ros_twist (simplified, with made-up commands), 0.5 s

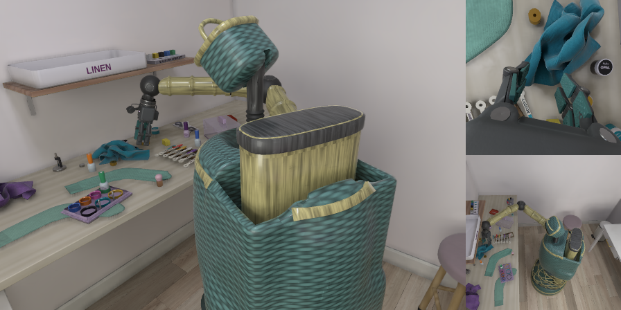R 772 137 73, 2 30 -95, 100 -9 -1, 60. Base. Camera -613 392 597, 81 -40 -42, -46 -89 -4

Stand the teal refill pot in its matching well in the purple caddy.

twist: {linear: {x: 0.204, y: -0.104, z: -0.018}, angular: {x: -0.28, y: -0.01, z: 0.42}}
gripper: {position: 0.060}
cmd_vel: {linear: {x: 0.000, y: 0.000}, angular: {z: 0.000}}
